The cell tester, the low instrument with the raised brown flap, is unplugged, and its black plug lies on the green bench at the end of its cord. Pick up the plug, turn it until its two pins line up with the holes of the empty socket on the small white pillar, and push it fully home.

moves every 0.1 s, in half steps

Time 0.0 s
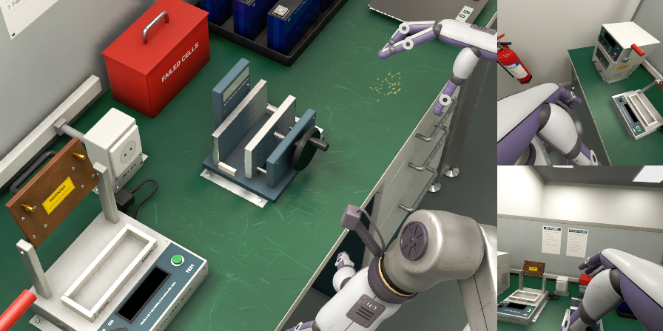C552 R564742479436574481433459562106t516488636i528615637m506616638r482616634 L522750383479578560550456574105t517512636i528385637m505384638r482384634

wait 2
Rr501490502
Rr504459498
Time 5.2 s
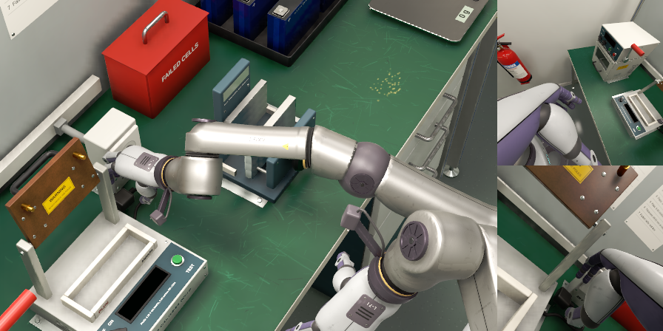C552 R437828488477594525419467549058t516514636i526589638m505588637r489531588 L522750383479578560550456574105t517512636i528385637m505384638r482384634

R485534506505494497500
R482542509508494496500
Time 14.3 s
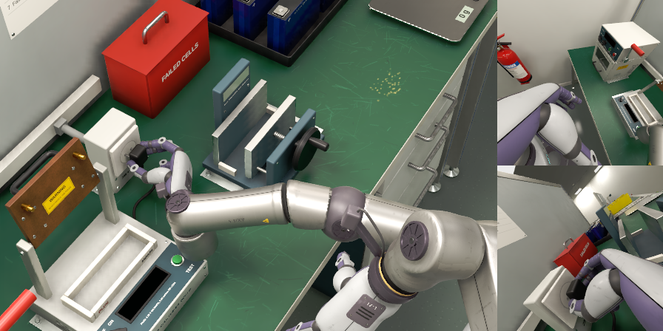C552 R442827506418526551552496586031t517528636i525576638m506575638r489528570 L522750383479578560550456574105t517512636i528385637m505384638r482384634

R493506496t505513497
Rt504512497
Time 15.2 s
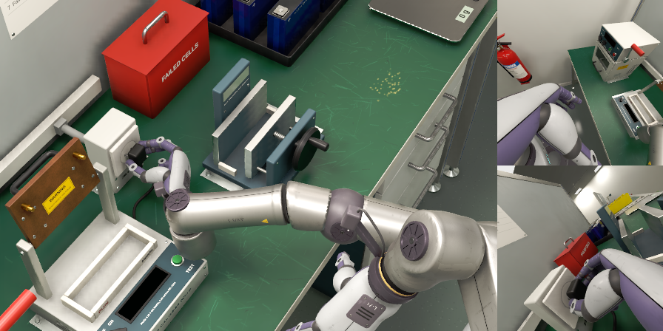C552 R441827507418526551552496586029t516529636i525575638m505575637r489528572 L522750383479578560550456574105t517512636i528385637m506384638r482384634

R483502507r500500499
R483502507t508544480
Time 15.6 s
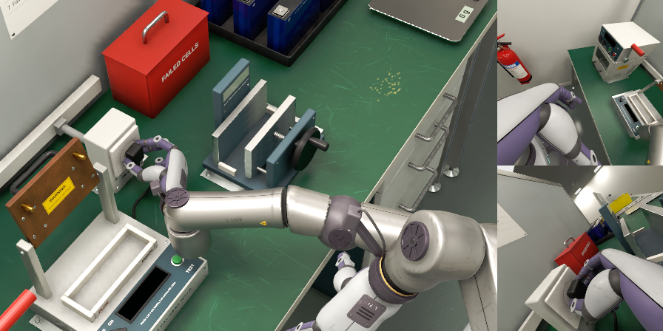C552 R439827508418526551552496585029t516529636i525575638m506574637r489528571 L523750383479578560550456574105t517512636i528385637m505384638r482384634

R482502511
R482502511
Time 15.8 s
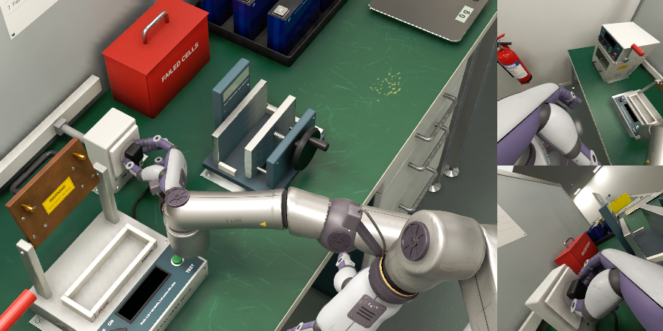C552 R439827508418526552553496585029t516529636i525574637m506574637r489528571 L523750383479578560550456574105t517512636i528385637m506384638r482384634

R482502511
hold
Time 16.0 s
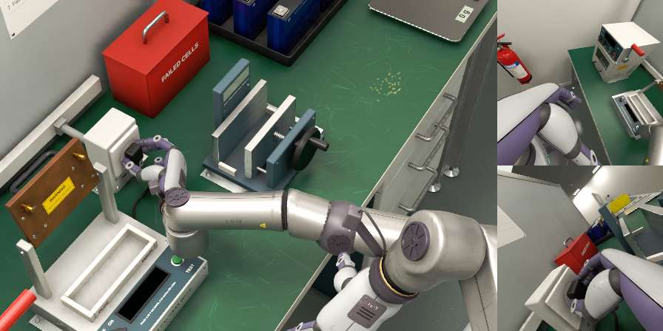C552 R439827508419526552553497585029t515528636i525574637m506574637r489528571 L523750383479578560550456574105t517512636i528385637m505384638r482384634

R482502511
hold
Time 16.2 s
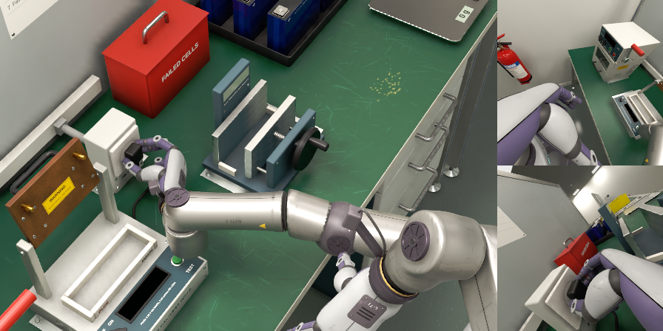C552 R439827508419526552554497584029t515528636i525574637m505574637r489528571 L523750383479578560550456574105t517512636i528385637m506384638r482384634

hold
R487504508t504528491i499485496m500486495
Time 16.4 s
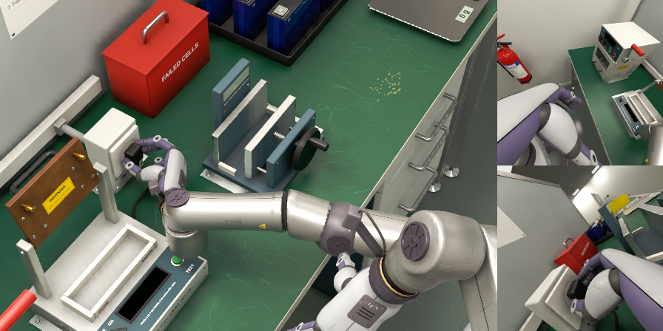C552 R439827508419525552553497584029t515528636i525574637m506574637r489528571 L523750383479578560550456574105t517512636i528385637m506384638r482384634

R494504504t501505499i500497499m500498499
R499502502t500499500i500501500m500501500
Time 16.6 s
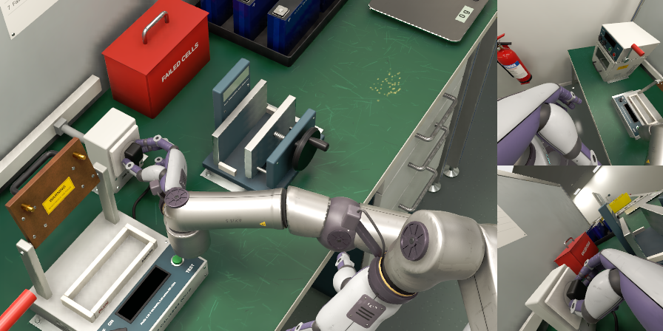C552 R439827508418525551552497585032t516527636i525575637m506575637r489528571 L522750383479578560550456575105t517512636i528385637m506384638r482384634

R503502499t500499500i500501500m500501500
R503502499t500499500i500502500m500502500
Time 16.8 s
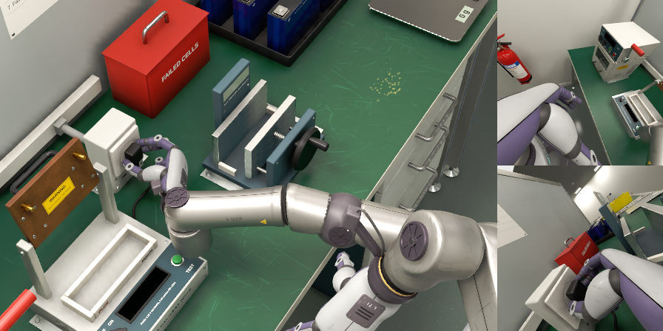C552 R439827508418526550551497586034t516526637i525576637m505576637r489528571 L522750383479578560550456575105t517512636i528385637m505384638r482384634

R503502499t500498500i500502500m500502500
R504502495t500493500i501507500m500507500r500500505
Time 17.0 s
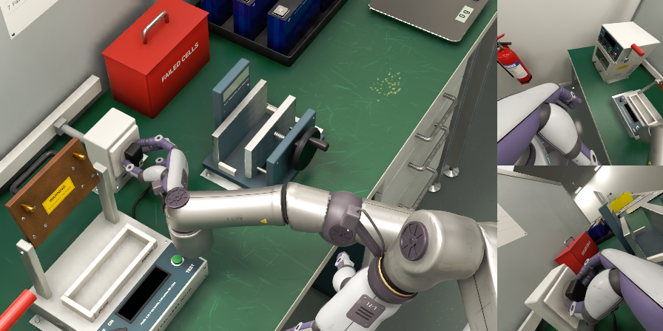C552 R440827508417526550551497586037t516524636i525578637m505578637r489528571 L522750383479578560550456574105t517512636i528385637m506384638r482384634

R507502492m500506500r500501510
R506500494t501497500i500503500m500503500r500501510
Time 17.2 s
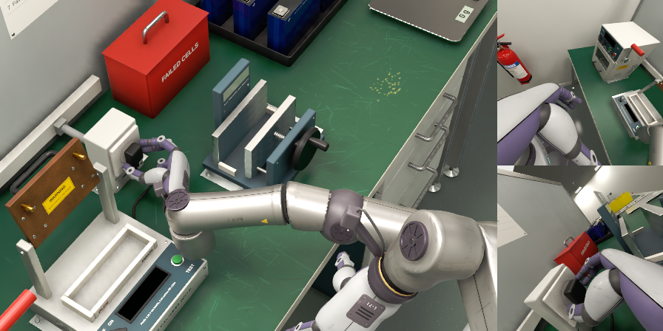C552 R440828507417526550551497586046t515520637i525583637m506582637r489528576 L522750383479578560550456574105t517512636i528385637m505384638r482384634

Rr500502510
Rr500502507
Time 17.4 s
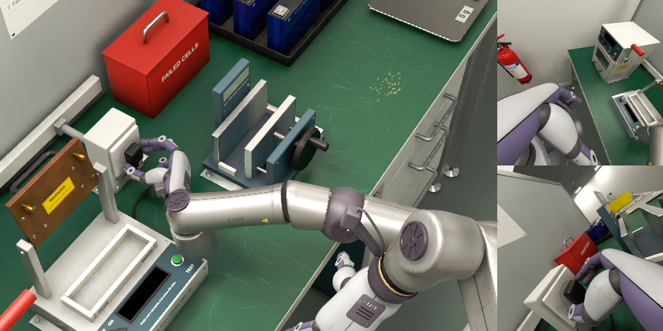C552 R441827507417526550551497586046t516520636i525583637m506582637r489530584 L522750383479578560550456574105t517512636i528385637m505384638r482384634

Rr500501505
Rt500503500i500498500m500498500r500501503
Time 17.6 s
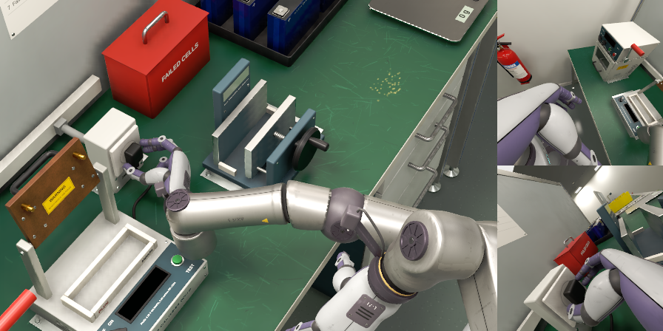C552 R441827507417526550551497586046t516520636i525583637m505582637r489530586 L522750383479578560550456574105t517512636i528385637m506384638r482384634

Rt500508500i499493500m500493500r500500502
Rt500511500i499489500m500489500
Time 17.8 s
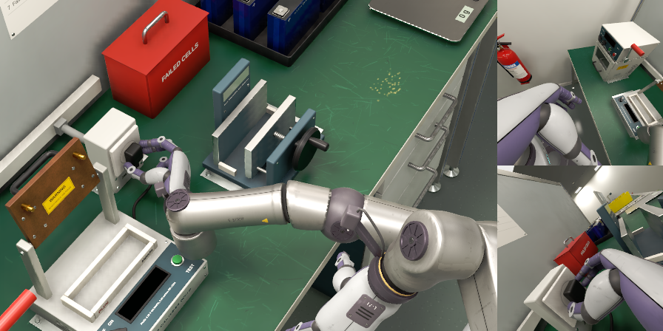C552 R441827507417526550551497586040t516523637i525580637m506579637r489531588 L522750383479578560550456574105t517512636i528385637m506384638r482384634

Rt500511500i499489500m500489500
Rt500501500i500501500m500501500
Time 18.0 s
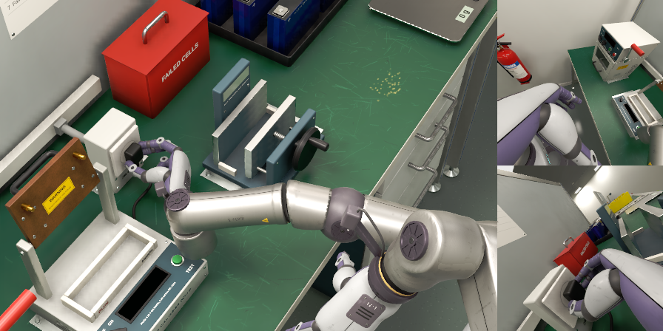C552 R441827507418526550551497586032t516526637i525575638m505575638r489531588 L522750383479578560550456574105t517512636i528385637m505384638r482384634

R496500501t502516496i500494498m500494497r500499497
R490500505t504534488i499485495m500485493r500498495
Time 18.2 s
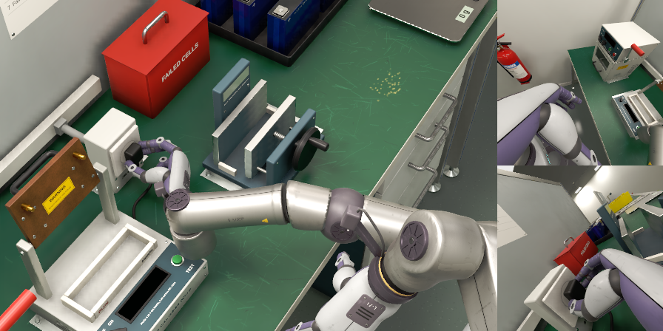C552 R440827507417526550551497586031t516528637i525576638m506576637r489530587 L522750383479578560550456574105t517512636i528385637m505384638r482384634

R487500508t505543480i498476492m500477489r500498495
R484500510t505542481i498477492m500478490r500499495
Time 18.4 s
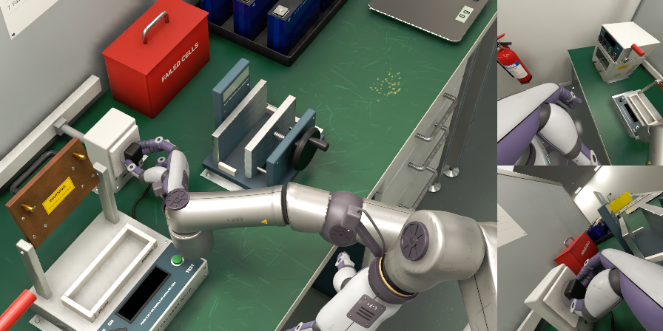C552 R440827507418526550551497586029t516530636i525576638m505575637r489529583 L522750383479578560550456574105t517512636i528385637m505384638r482384634

R484500511t506543480i498475491m500476489r500499495
R483500513i498476492m500477490r500499495
